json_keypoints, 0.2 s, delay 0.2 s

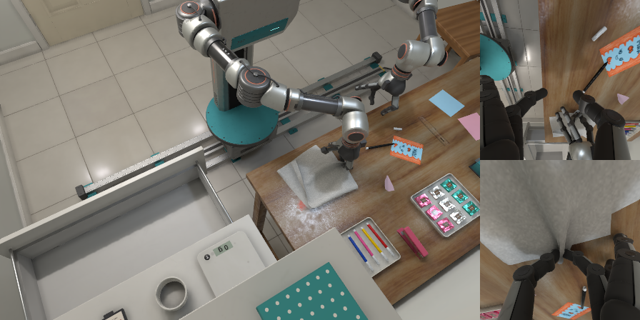R 721 23 769, 6 11 -99, -95 31 -2, 0, tips 0 -7 145, 23 87 141, 0 10 147, -23 85 143. L 618 233 862, 6 -20 -98, 100 2 5, 40, tips 0 30 145, 23 -101 131, 0 -28 147, -23 -103 129. Base. Camera 1056 -612 1857, -43 24 -87, 48 88 1
{"right": {"points": [714.7, 9.8, 888.1, 730.9, 19.9, 769.2, 711.9, 26.1, 768.8], "thumb": [0.0, -7.1, 145.2], "index": [23.0, 87.0, 140.8], "middle": [0.0, 9.5, 146.9], "ring": [-23.0, 84.7, 142.7]}, "left": {"points": [611.6, 256.3, 979.0, 648.6, 233.4, 863.2, 588.2, 232.1, 859.9], "thumb": [0.0, 30.3, 144.7], "index": [23.0, -100.8, 130.8], "middle": [0.0, -27.9, 146.8], "ring": [-23.0, -103.3, 128.5]}, "base": [0.0, 0.0, 0.000]}

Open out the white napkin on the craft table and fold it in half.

{"right": {"points": [722.5, -29.5, 934.8, 739.6, -13.0, 816.7, 720.4, -7.4, 816.4], "thumb": [0.0, 25.4, 123.7], "index": [23.0, 80.3, 144.1], "middle": [0.0, -35.5, 112.4], "ring": [-23.0, 87.8, 140.2]}, "left": {"points": [612.0, 256.2, 978.9, 649.1, 233.3, 863.0, 588.3, 232.0, 859.8], "thumb": [0.0, 30.2, 145.0], "index": [23.0, -102.9, 128.9], "middle": [0.0, -28.7, 146.6], "ring": [-23.0, -103.5, 128.9]}}
